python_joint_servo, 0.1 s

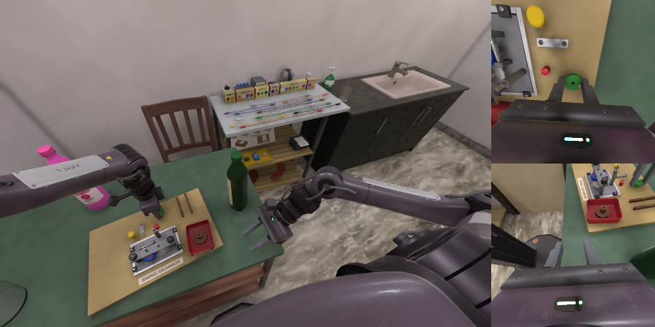R joints -2 70 -25 124 -52 12 30, 321 -131 91, 1 77 -64, 100 -1 0, 40. L joints 93 13 -128 66 -56 17 -120, 572 125 30, 0 0 -100, 100 4 0, 33. Torso joints 703. Base. Camera 129 -33 664, 62 -27 -73, -40 -92 0
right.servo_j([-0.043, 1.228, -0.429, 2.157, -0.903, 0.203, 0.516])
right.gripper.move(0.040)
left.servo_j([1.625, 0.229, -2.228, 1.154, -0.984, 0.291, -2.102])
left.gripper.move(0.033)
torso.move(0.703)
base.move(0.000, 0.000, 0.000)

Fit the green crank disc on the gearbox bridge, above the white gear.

right.servo_j([-0.045, 1.228, -0.429, 2.158, -0.902, 0.202, 0.516])
left.servo_j([1.684, 0.296, -2.173, 1.276, -1.047, 0.258, -2.081])
left.gripper.move(0.024)
